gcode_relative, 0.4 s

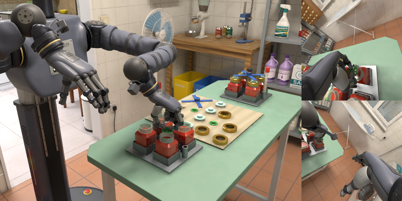R 490 -226 287, 1 0 -100, 94 34 0, 96, tips 15 -12 123, 21 106 124, 4 106 125, -13 107 122, -28 104 102. L 572 33 118, 0 0 -100, -91 -43 0, 3, tips 18 -33 106, 19 -57 108, 6 -45 63, -10 -43 56, -22 -42 51. Base. Camera 990 -634 557, -54 74 -39, 81 59 -1

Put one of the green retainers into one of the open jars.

T2 G91 G1 X-0.2 Y-1.3 Z-9.7 A0.0 B0.0 C0.0 S0.0
